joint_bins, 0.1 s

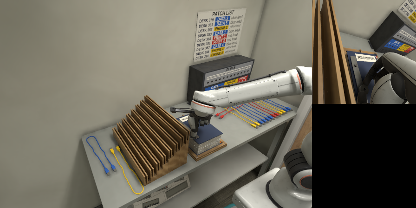R joints -48 -6 119 -63 82 77, 443 229 103, -1 -1 -100, 80 -61 0, 7, tips 26 46 155, 25 86 157, 9 64 89, -15 61 80, -32 59 72. Torso joints 345. Base. Camera -99 695 705, 76 -37 -53, -45 -89 -1

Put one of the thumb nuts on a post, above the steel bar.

128 128 128 128 128 128 0 128 126 129 128 129 128 128 128 128 128 128 128 128 128 128 128 128 128 128
